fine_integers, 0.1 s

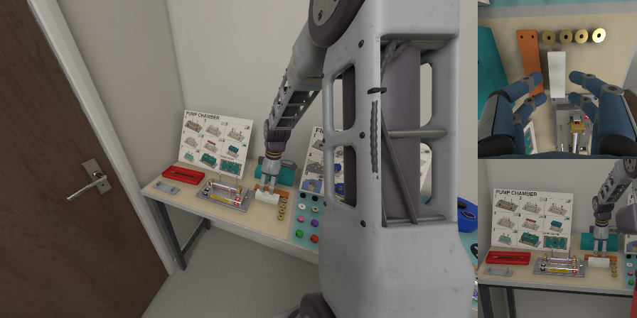R 736 -115 79, 0 0 -100, -76 65 0, 38, tips 18 -29 146, 18 25 146, -18 25 146, -18 -25 146. Base. Head -18 33. Camera 297 162 541, 80 -26 -54, -31 -95 0
73612,-11460,7935,-13114,28512,16,3822,1848,-2909,14628,1842,2514,14580,-1842,2509,14562,-1842,-2534,14595,0,0,0,-3185,5739

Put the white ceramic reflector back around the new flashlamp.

73656,-11449,7831,-13093,28513,-6,4129,1847,-2887,14669,1842,2889,14704,-1842,2905,14670,-1842,-2907,14706,-3,2,5,-3163,5740
